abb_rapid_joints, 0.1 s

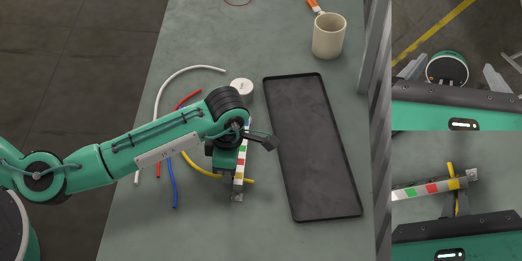R joints 66 59 -39 50 60 -103 -153, 614 -722 33, 0 0 -100, -72 -69 0, 7. L joints 99 11 -79 75 -85 104 -114, 633 -16 188, 0 0 -100, 0 -100 0, 110. Torso joints 533. Camera 121 -1349 1107, 36 54 -76, 80 -60 -4
T_ROB_R: MoveAbsJ [65.6,59.2,-38.9,49.7,60.4,-103.4,-152.6], vmax, fine, tool0;
T_ROB_R: g_MoveTo 6.6;
T_ROB_L: MoveAbsJ [98.7,10.6,-79.0,74.7,-85.0,104.2,-114.4], vmax, fine, tool0;
T_ROB_L: g_MoveTo 110.0;
Set_torso [532.6];

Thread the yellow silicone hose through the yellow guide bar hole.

T_ROB_R: MoveAbsJ [65.7,59.2,-38.9,49.7,60.4,-103.4,-152.6], vmax, fine, tool0;
T_ROB_R: g_MoveTo 0.0;
